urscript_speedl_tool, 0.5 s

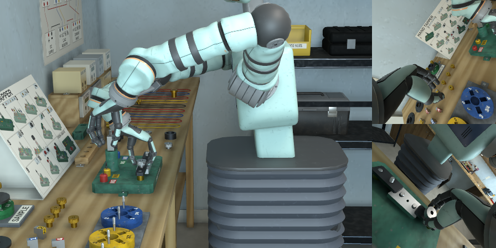R -134 547 1662, 0 100 0, 100 0 -7, 23, tips 13 20 105, 21 56 106, 6 56 106. L -186 400 1361, 0 100 0, 92 0 -39, 19, tips 13 -23 105, 20 -55 105, 5 -55 105. Base. Camera 617, 0 26 97, 100 1 0

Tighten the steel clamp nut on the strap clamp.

speedl(in_tool([0.000, 0.001, 0.000, 0.00, 0.00, 0.73]), a=5) # right
rq_move(234) # right
set_thumb([0.002, 0.022, -0.005]) # right
set_index([-0.002, 0.000, -0.002]) # right
set_middle([-0.001, -0.010, -0.002]) # right
speedl(in_tool([-0.001, 0.000, 0.000, 0.00, 0.00, 0.00]), a=5) # left
rq_move(194) # left
set_thumb([0.000, 0.000, 0.000]) # left
set_index([0.000, 0.000, 0.000]) # left
set_middle([0.000, 0.000, 0.000]) # left
set_base([0.000, 0.000, 0.000])
